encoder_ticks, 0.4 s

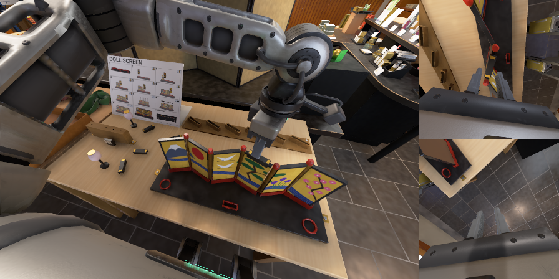R joints 132 78 -123 100 -80 97 -45, 390 -431 262, 0 0 -100, 91 -42 0, 24. L joints 109 9 -99 101 -74 80 -23, 359 -40 232, 2 -1 -100, -93 37 -2, 31. Torso joints 394. Base. Head 16 48. Camera 116 21 505, 64 18 -74, 28 -96 0
3554,2933,648,3184,1133,3154,1532,24,3285,2147,922,3192,1211,2963,1790,31,394,0,0,2048,2230,2594

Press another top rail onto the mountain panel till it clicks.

3553,2934,647,3183,1133,3154,1531,25,3294,2278,915,3216,1217,2996,1755,31,394,0,0,2048,2229,2593
